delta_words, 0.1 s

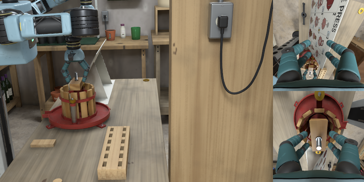R -278 402 1346, 0 100 0, -100 0 -1, 53, tips 18 -35 131, 19 34 131, -19 35 131, -19 -34 131. L -265 246 1709, 0 100 0, 99 0 16, 40, tips 18 28 131, 19 -28 131, -19 -28 131, -19 28 131. Base. Camera 596, -1 33 94, 100 3 0

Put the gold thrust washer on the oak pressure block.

R right 7 up 51 near 6 tipaway 0t500500500i500500500m500501500r500500500 L right 0 open 1i500499500m500500500r500500500 B500500500
